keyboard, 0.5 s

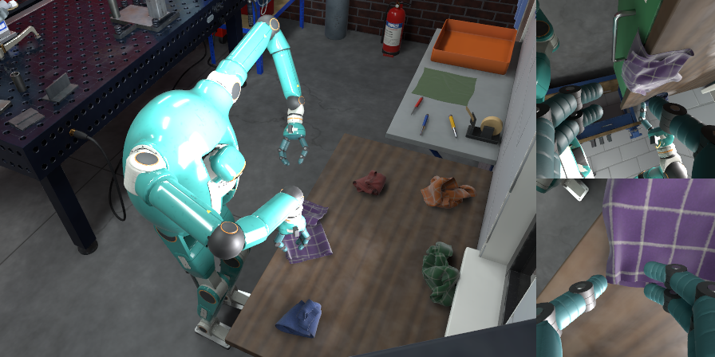R 26 1242 942, 0 100 0, 95 0 31, 34, tips 0 -26 145, 12 25 147, -12 25 147. L 45 1202 1319, -7 61 -79, 88 -33 -34, 43, tips 0 31 146, 12 -29 147, -12 -29 147. Base. Camera 2078, -3 70 71, 100 4 0

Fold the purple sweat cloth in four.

R> a4 f24 s5 q1 x1 L> x1
